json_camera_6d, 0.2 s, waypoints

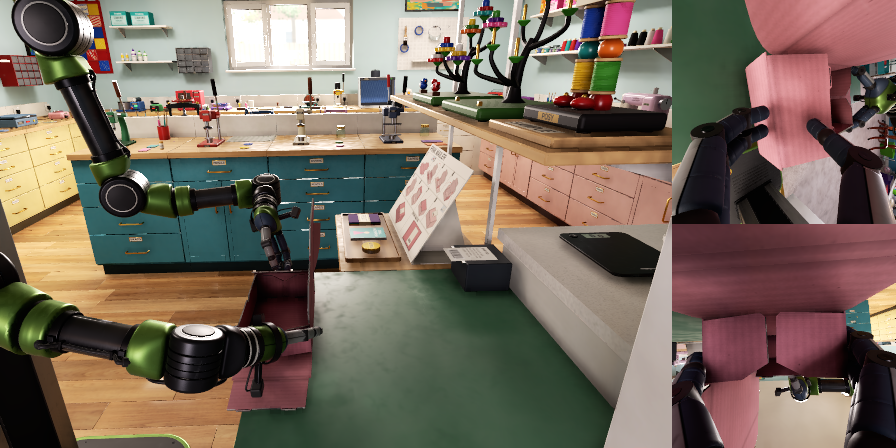R -126 212 789, 0 14 99, -100 6 -1, 126, tips 0 -90 136, 12 66 147, -12 67 148. L -134 97 963, 29 91 -30, -20 -25 -95, 42, tips 0 34 147, 12 -24 146, -12 -25 147. Base. Camera 514, -1 -94 -35
{"right": {"position": [-0.126, 0.212, 0.789], "rotation": [0.060, 0.988, -0.140, -0.998, 0.059, -0.013], "gripper": 0.126, "thumb": [0.000, -0.090, 0.136], "index": [0.012, 0.066, 0.147], "middle": [-0.012, 0.067, 0.148]}, "left": {"position": [-0.134, 0.097, 0.963], "rotation": [0.935, -0.339, -0.109, -0.201, -0.248, -0.948], "gripper": 0.042, "thumb": [0.000, 0.034, 0.147], "index": [0.012, -0.024, 0.146], "middle": [-0.012, -0.025, 0.147]}, "base": [0.000, 0.000, 0.000]}

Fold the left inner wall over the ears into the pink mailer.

{"right": {"position": [-0.127, 0.212, 0.790], "rotation": [0.058, 0.988, -0.140, -0.998, 0.057, -0.013], "gripper": 0.124, "thumb": [0.000, -0.075, 0.144], "index": [0.012, 0.042, 0.150], "middle": [-0.012, 0.059, 0.150]}, "left": {"position": [-0.142, 0.111, 0.963], "rotation": [0.923, -0.367, -0.118, -0.206, -0.209, -0.956], "gripper": 0.044, "thumb": [0.000, 0.035, 0.147], "index": [0.012, -0.025, 0.147], "middle": [-0.012, -0.025, 0.147]}, "base": [0.000, 0.000, 0.000]}
